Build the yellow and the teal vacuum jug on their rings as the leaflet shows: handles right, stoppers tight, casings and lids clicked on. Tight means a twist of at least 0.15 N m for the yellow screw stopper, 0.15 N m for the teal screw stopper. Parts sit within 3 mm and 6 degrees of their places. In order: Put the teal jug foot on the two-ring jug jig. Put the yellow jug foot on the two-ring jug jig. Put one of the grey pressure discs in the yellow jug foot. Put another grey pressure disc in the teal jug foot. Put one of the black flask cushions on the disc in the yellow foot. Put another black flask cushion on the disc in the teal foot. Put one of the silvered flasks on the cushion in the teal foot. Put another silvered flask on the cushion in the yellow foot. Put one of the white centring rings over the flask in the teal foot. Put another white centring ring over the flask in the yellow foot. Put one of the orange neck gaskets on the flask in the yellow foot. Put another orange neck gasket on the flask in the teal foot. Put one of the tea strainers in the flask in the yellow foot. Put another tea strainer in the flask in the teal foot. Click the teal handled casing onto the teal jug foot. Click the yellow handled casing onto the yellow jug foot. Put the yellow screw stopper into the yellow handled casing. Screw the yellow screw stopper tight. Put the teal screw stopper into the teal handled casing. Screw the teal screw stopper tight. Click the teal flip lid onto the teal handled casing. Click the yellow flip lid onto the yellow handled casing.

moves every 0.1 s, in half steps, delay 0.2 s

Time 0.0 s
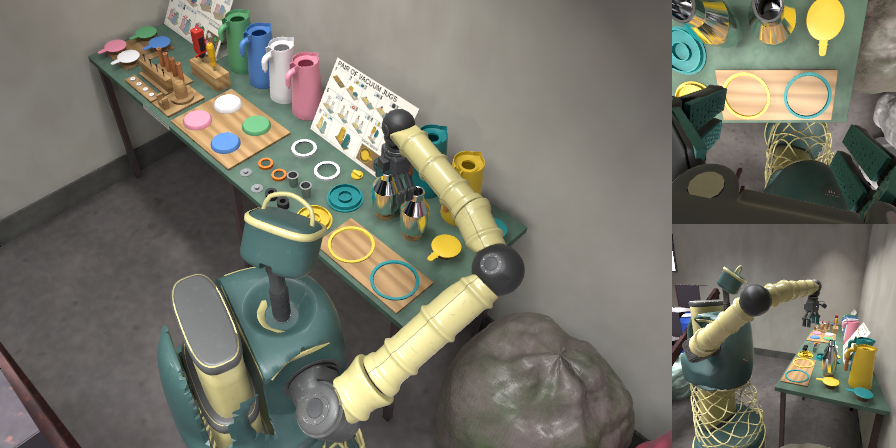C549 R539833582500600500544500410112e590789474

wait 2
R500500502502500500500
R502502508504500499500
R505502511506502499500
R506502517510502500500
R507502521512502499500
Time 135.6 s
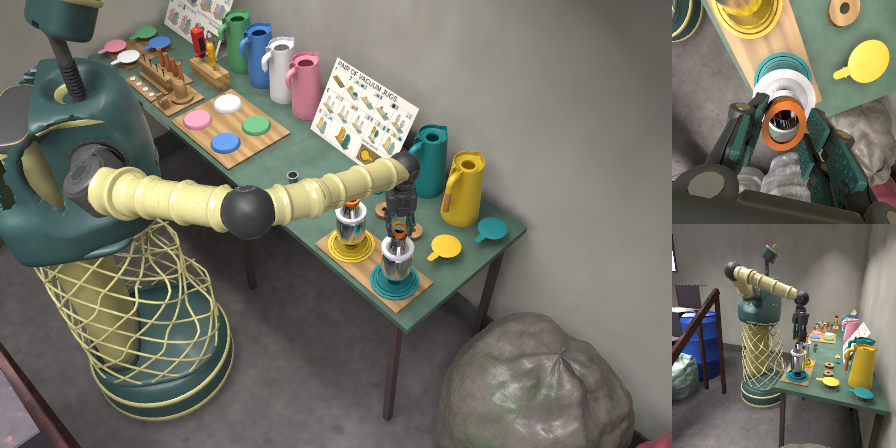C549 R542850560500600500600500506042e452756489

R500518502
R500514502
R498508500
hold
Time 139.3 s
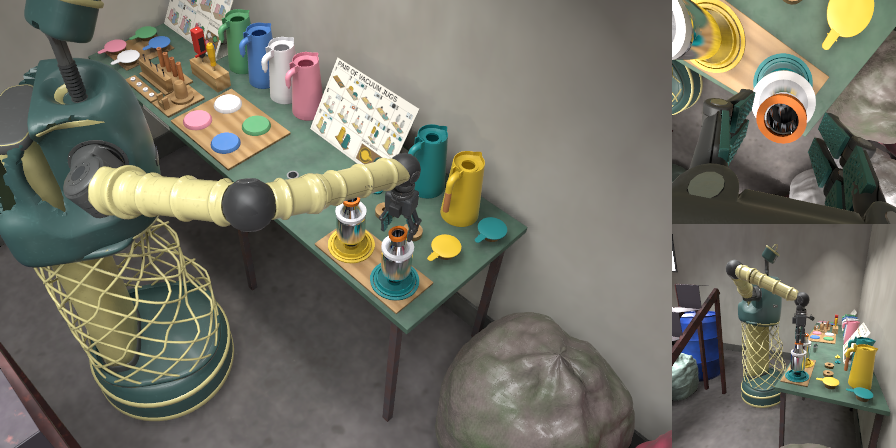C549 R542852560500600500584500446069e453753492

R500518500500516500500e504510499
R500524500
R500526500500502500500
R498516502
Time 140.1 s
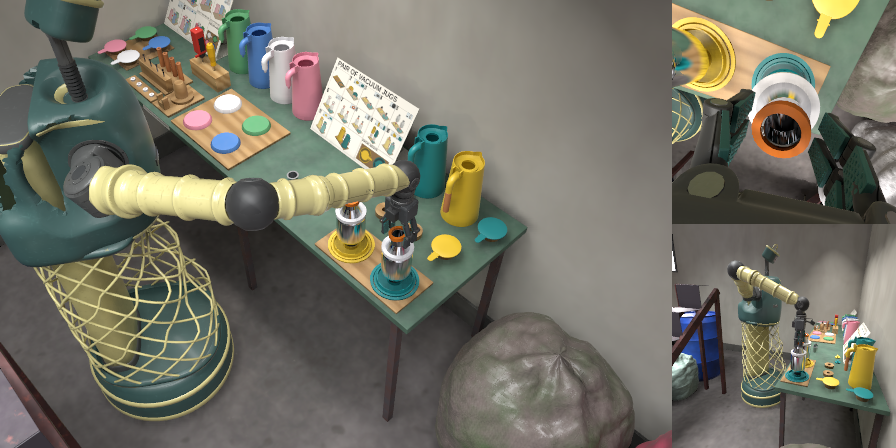C549 R542858560499600500572500431069e454754493

hold
hold
hold
hold
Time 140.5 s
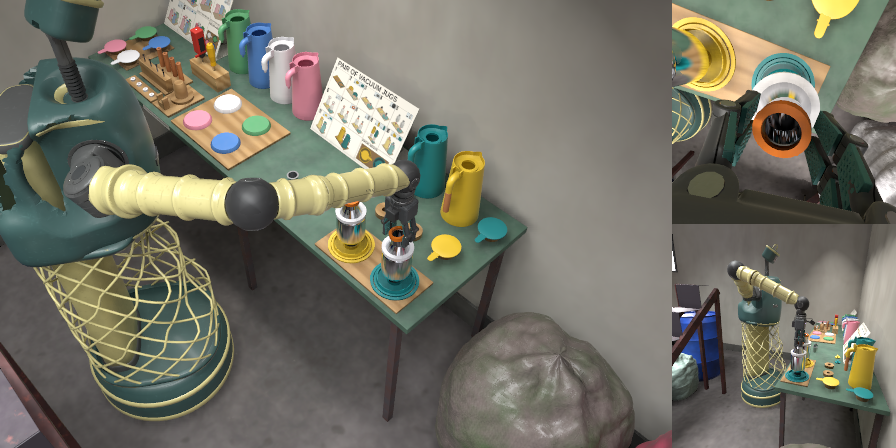C549 R542858560499600500572500431055e454754493

hold
R498500500500500500508
hold
R500500500
hold
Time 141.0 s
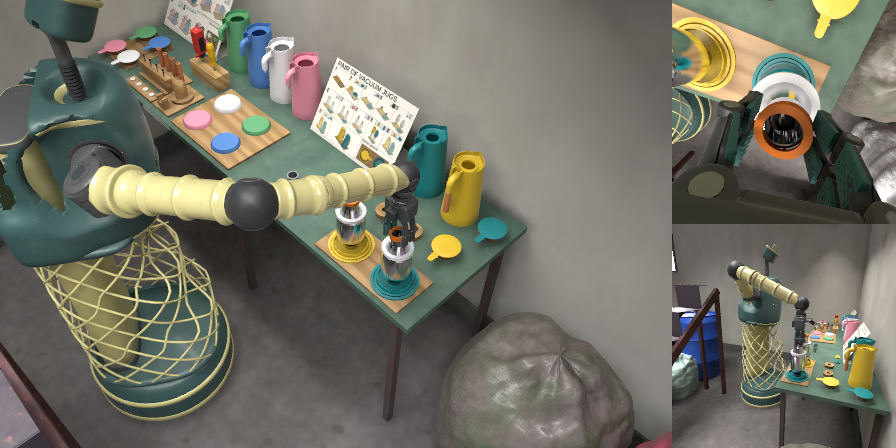C549 R542858560499600500572500431060e454754493

R500492502
R498478502
R498468502
R498470502
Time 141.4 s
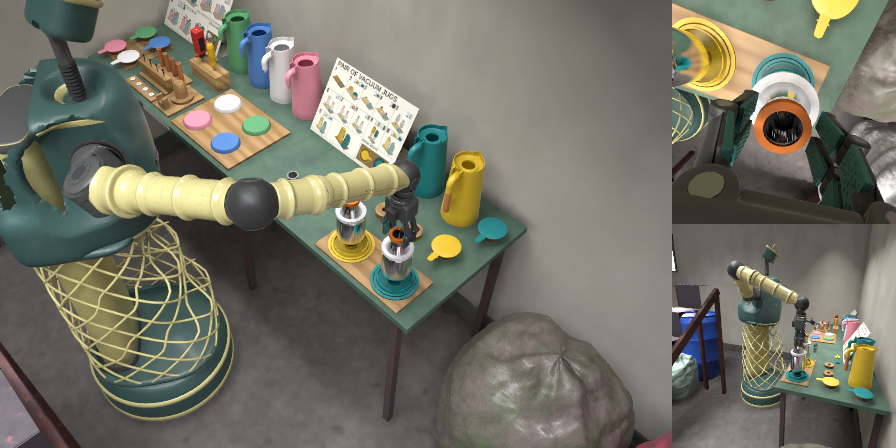C549 R542857560499600500572500431063e454754493

R498480502
R500490500
hold
hold
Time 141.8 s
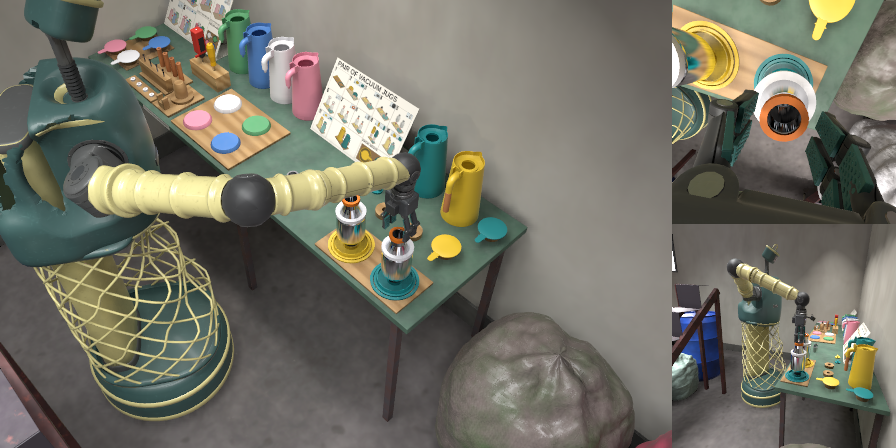C549 R542851560499600500572500431063e453751493

hold
R489480517500492500503
R475464534500484500500e491486496
R456466559500478498500
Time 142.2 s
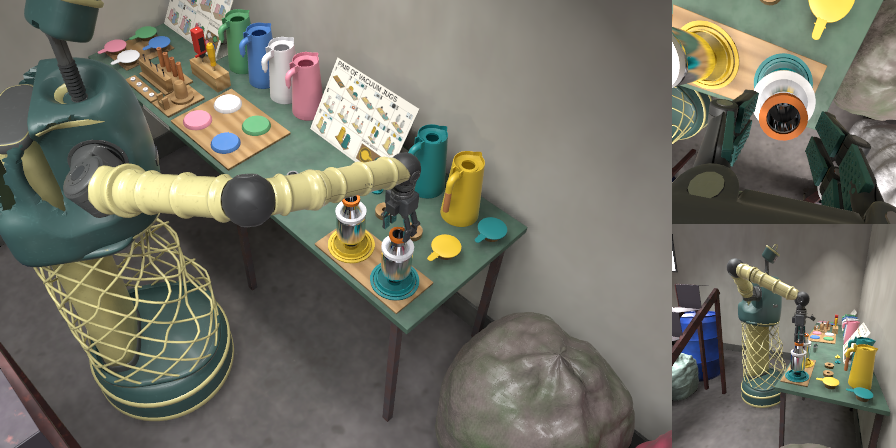C549 R542851560499600500573500431063e452751493

R442484574500476500500
R439494585500476500500e502482520
R435500588500476500500e505488523
R435502586500476502500e509488531
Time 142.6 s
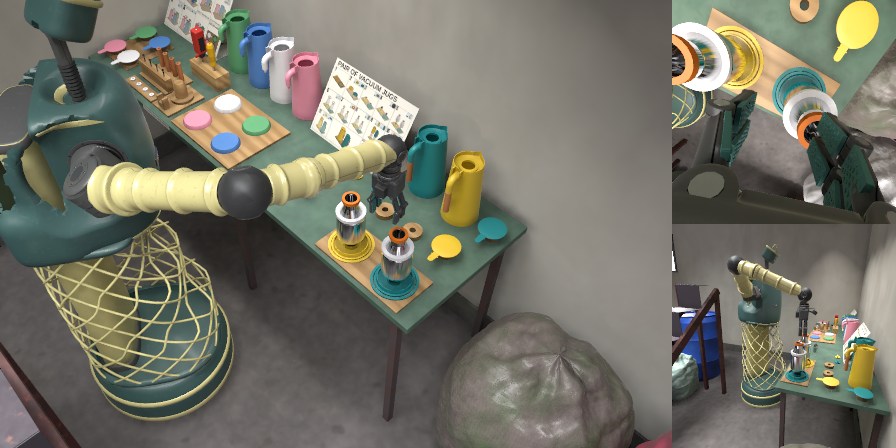C549 R532845574500600500583500444066e451746494

R435500586500476502500e510486535
R436500590500476500500e510486539
R435502588500478500500e511488541
R435502588500476502500e512490545
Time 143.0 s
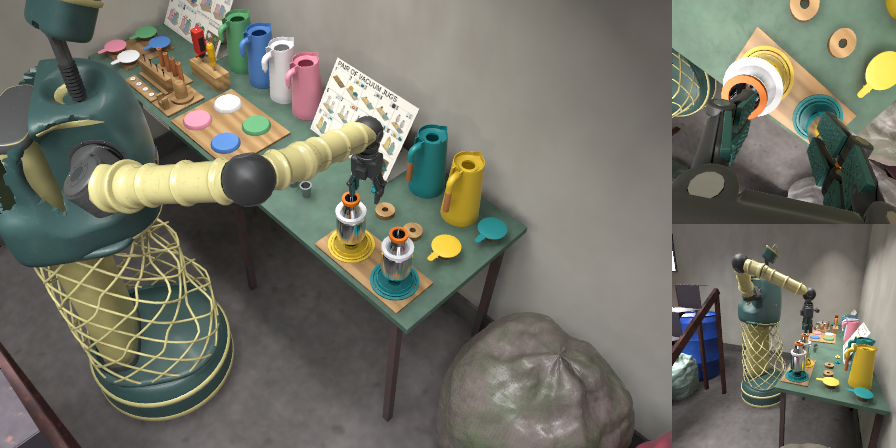C549 R517845593500600500592500461066e453743501

R437500587502476502500e513490548
R435500588502476502500e513492550
R435500588500476500500e512492555
R433502588500478500500e513492559
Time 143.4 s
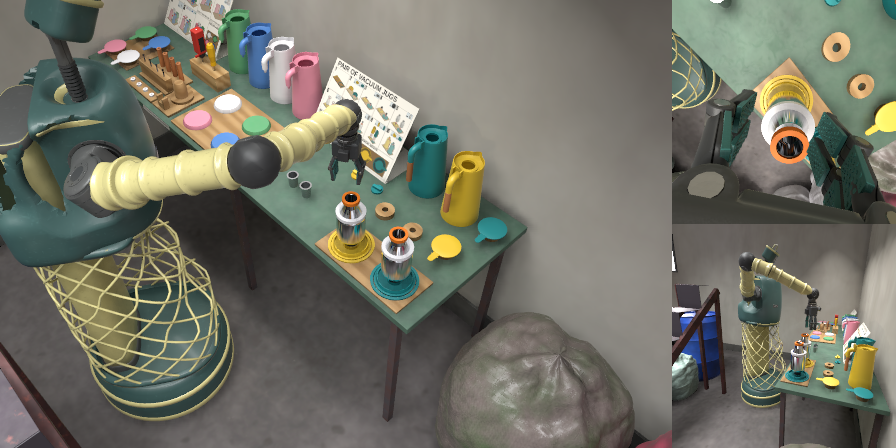C549 R503846612500600500598500478066e455740511

R435502586500478502500e511494561
R435504586500476502500e512498563
R437512585502474500500e512502565
R439524585502472500500e515508568
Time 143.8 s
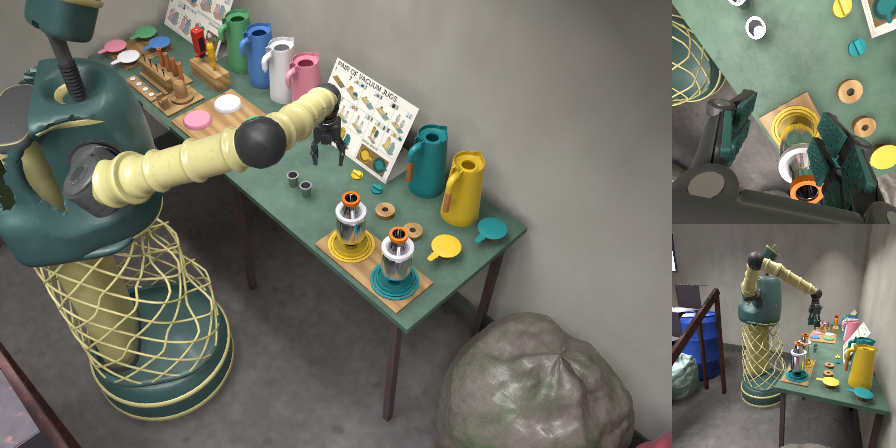C549 R488846631500600499600500496066e458738524

R441540578500470500500e518520572
R447560569500470500500e521536567
R457576556500468500500
R470590539502470502500
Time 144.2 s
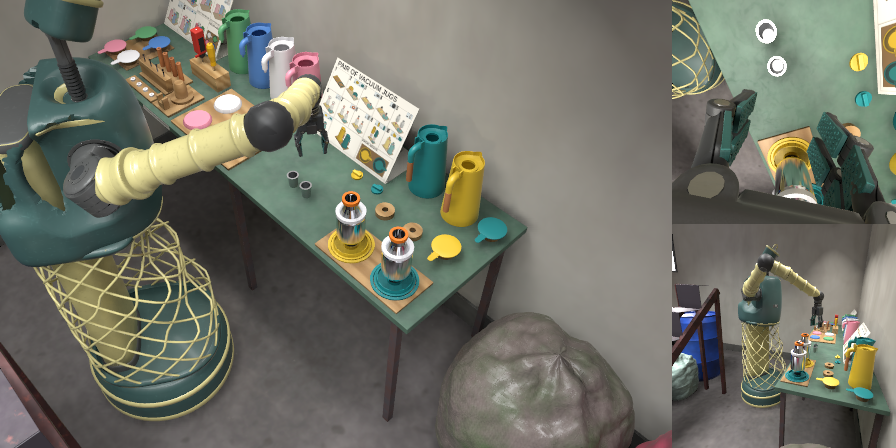C549 R475853649500600499598500518066e461740540

R481598525502472500500e523560540
R490602512500474500500e522564528
R495602505500476500500e520564526
R500584500502480500500e514552517
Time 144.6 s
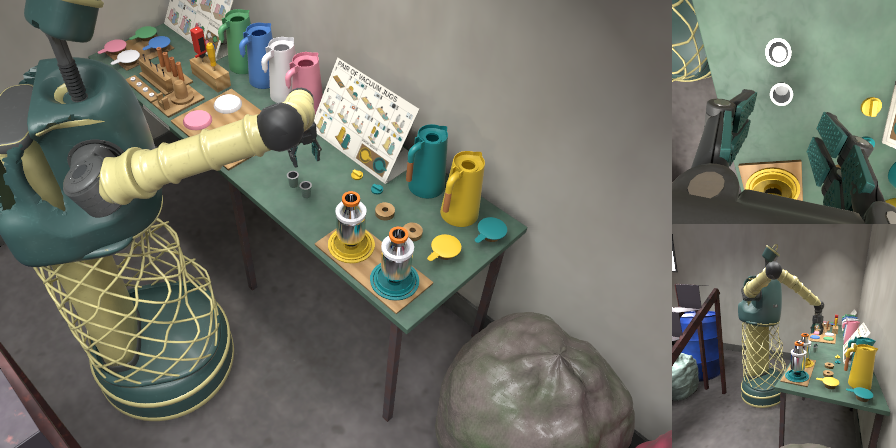C549 R469873657500600500592500540066e466751553

R500558500502486500500e508536510
R500530498e505520505
R502508498e502504500
Re500498498
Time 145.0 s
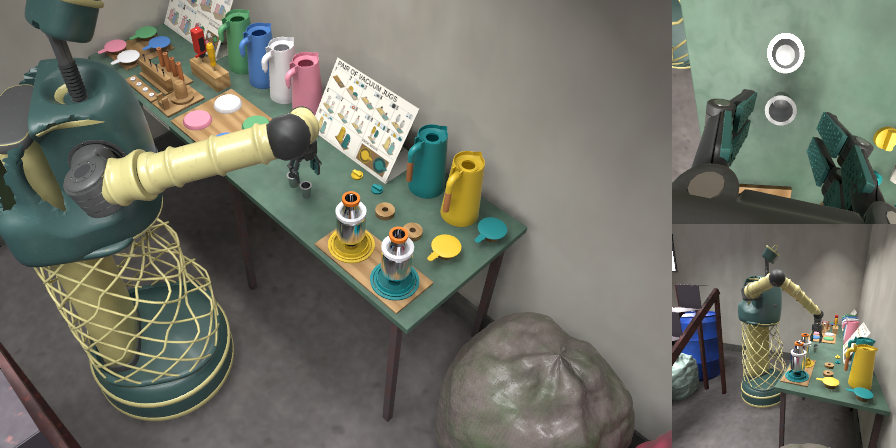C549 R468890657499600500586501552066e469763558

R500500498
R500504498
R498524498
R497546497500500498500e506528509
